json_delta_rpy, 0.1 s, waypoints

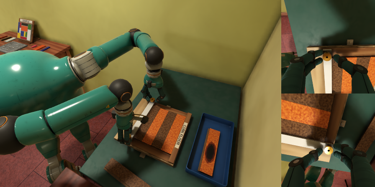R 358 281 40, 0 -1 -100, 75 -66 1, 26, tips 0 -22 145, 12 21 146, -12 21 147. L 237 476 39, 0 -1 -100, 88 47 -1, 26, tips 0 22 145, 12 -21 147, -12 -21 147. Base. Camera 700 172 585, -66 34 -68, 49 87 -5

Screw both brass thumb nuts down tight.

{"right": {"position": {"x": 1.7, "y": -1.0, "z": 2.0}, "rotation": {"roll": -0.1, "pitch": 0.2, "yaw": 54.7}, "thumb": {"thumb_x": 0.0, "thumb_y": -0.1, "thumb_z": 0.0}, "index": {"index_x": 0.0, "index_y": -0.6, "index_z": -0.1}, "middle": {"middle_x": 0.0, "middle_y": -0.3, "middle_z": -0.3}}, "left": {"position": {"x": -1.4, "y": 0.0, "z": 3.2}, "rotation": {"roll": 0.6, "pitch": 0.0, "yaw": 54.7}, "thumb": {"thumb_x": 0.0, "thumb_y": -0.1, "thumb_z": 0.0}, "index": {"index_x": 0.0, "index_y": -0.7, "index_z": 0.0}, "middle": {"middle_x": 0.0, "middle_y": 0.6, "middle_z": 0.0}}}
